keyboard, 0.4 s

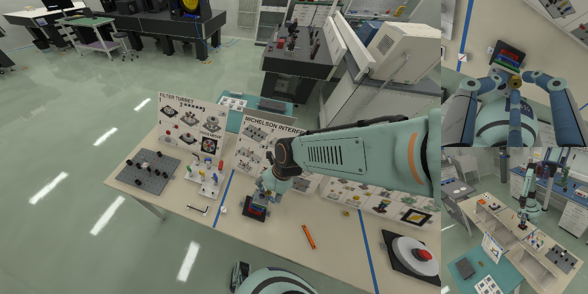R 181 535 216, 0 100 1, 92 0 -39, 28, tips 0 -21 147, 20 11 147, -18 12 147. Base. Camera 699, 0 78 63, 100 0 0

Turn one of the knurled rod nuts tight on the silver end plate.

> s1 q49 index -1 0 0 middle -1 -1 0
